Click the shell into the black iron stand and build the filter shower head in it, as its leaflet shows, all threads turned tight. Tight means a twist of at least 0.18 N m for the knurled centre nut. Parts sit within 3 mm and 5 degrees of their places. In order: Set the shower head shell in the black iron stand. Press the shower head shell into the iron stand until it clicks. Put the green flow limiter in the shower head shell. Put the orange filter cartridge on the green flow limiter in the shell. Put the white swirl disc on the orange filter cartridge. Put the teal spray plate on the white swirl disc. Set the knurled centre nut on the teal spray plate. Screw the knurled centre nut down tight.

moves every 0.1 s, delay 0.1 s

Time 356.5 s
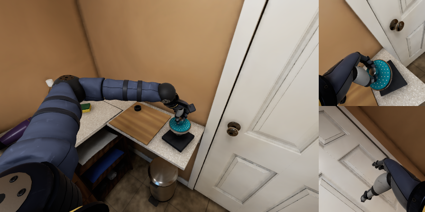C538 R648532274535498594592482465096t515488623i521606624m504606625r487607622l472604602e611614210 L527614369499600500421499439020t516470624i523434625m506435625r490459557l479459551e428557342 E533538

L500500501500537500500
L501500501500537500500
L501500500500538500500r500498499
L501499500500539500500e517520505
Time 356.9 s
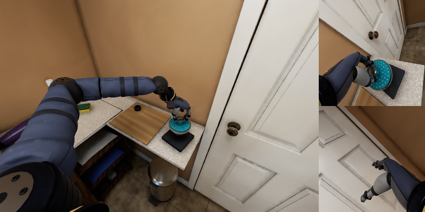C538 R648532274535498594592482465096t515488623i521606624m504606625r487607622l472604602e611614211 L527614370500600501400500490020t516471624i524435625m506435625r490458556l478459551e429559343 E533538

L501500501500544500500e528528507
L501500500499551500500
L501500500500556500500
L501500500500557500500t499488497i500505499m500504499
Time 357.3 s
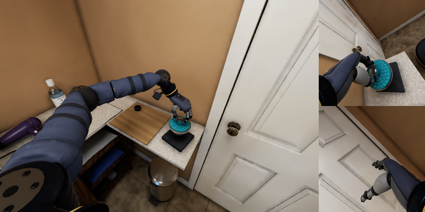C538 R648532274535498594592482465096t515488623i521606624m504606625r487607622l472604602e611614210 L527614370501600501417500556020t516470624i524434625m506435625r490457556l478458551e445568346 E533538

L501500499500549501500t499495499i500502500m500502500
L501500499500538501500t500501500i500499500m500499500e543494501
L500500499500513501500t500502500i499498500m500498500
L500500499500485502500t500503500i500497500m500496500
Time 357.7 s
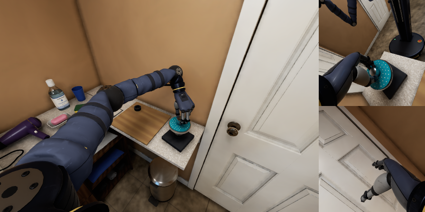C538 R648532274535498594592483465096t515488623i521606624m504606625r487607622l472604602e610614210 L527614370502600500467501594023t516472625i524433625m506435625r490457556l478458551e460567347 E533538

L498500499500463502500t500503500i500496500m500496500
L498500500500450501500i500499500e447500496
L498499500500445500500
L499499499500446500500t500501500m500499500r500502504l500501503
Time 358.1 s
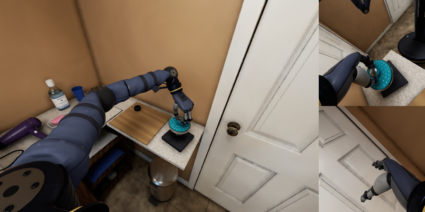C538 R648532274535498594592482465096t515488623i521606624m504606625r487607622l472604602e611614210 L527614370500600500420499560030t516475625i524430625m506431625r490457556l478458551e441567345 E533538

L500500498500450500500t499501500i500499500
L500500499500455499500i500499500r500502507l501502506
L500499499501459499500l500501504
L500500499501461500500r500500504l500500502
